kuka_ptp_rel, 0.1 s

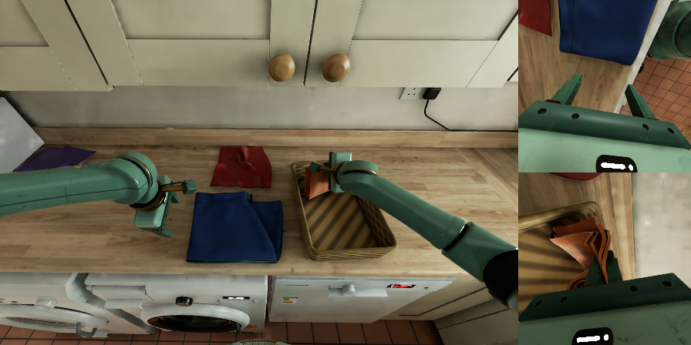R joints 40 36 -55 91 28 -62 -19, 603 -224 1096, 79 3 -61, 61 2 80, 10. L joints 74 55 -93 122 86 -90 8, 402 226 1117, 25 0 -97, -97 0 -25, 80. Torso joints 551. Base. Head 0 46. Camera 99 0 1590, 70 0 -72, 0 -100 0

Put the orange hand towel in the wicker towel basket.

R: PTP_REL {A1 -1.10, A2 0.38, A3 -0.10, A4 0.80, A5 -0.57, A6 -0.12, A7 0.66}
R: GRIP(5.3)
